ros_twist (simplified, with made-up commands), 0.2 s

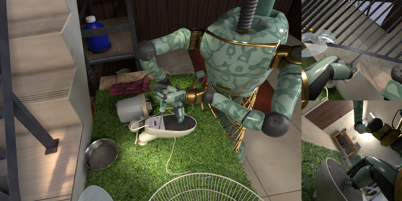R 287 -112 102, 36 36 -86, 37 79 48, 7, tips 14 30 104, 18 50 105, 4 50 105. L 345 -185 301, -2 -100 10, -100 2 -1, 0, tips 30 -58 87, 17 -34 57, 4 -35 56. Camera 730 144 740, -52 -48 -71, -60 79 -10

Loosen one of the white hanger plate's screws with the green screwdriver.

right_twist: {linear: {x: 0.000, y: 0.001, z: 0.003}, angular: {x: -0.01, y: 0.01, z: 0.00}}
right_gripper: {position: 0.030}
right_thumb: {thumb_x: 0.000, thumb_y: 0.000, thumb_z: 0.000}
right_index: {index_x: 0.000, index_y: 0.000, index_z: 0.000}
right_middle: {middle_x: 0.000, middle_y: 0.000, middle_z: 0.000}
left_twist: {linear: {x: -0.078, y: 0.029, z: -0.010}, angular: {x: 0.19, y: -0.20, z: -1.53}}
left_gripper: {position: 0.000}
left_thumb: {thumb_x: 0.000, thumb_y: 0.000, thumb_z: 0.000}
left_index: {index_x: 0.000, index_y: 0.000, index_z: 0.000}
left_middle: {middle_x: 0.000, middle_y: 0.000, middle_z: 0.000}
